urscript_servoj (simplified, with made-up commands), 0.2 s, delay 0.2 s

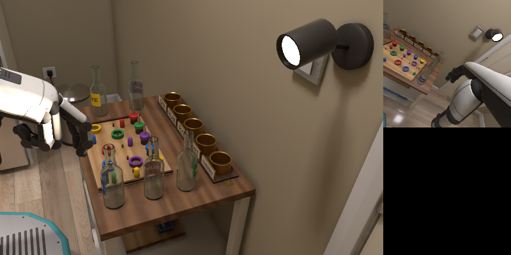R joints 72 -3 113 19 73 -106, 323 -385 286, 0 0 -100, 100 -6 0, 125, tips 22 -8 176, 34 137 178, 8 141 178, -14 57 94, -30 55 85. Torso joints 464. Base. Camera 364 -945 690, 36 75 -56, 91 -40 5
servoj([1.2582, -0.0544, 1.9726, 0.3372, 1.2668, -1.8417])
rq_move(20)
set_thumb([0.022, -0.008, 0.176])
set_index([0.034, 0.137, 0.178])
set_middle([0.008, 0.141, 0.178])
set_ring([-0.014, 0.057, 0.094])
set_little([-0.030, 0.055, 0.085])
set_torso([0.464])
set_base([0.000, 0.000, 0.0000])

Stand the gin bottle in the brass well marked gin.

servoj([1.1036, -0.1686, 2.1166, 0.3745, 0.9295, -1.3664])
rq_move(89)
set_thumb([0.022, 0.013, 0.177])
set_index([0.034, 0.118, 0.178])
set_middle([0.009, 0.121, 0.178])
set_base([0.000, 0.000, -0.0003])
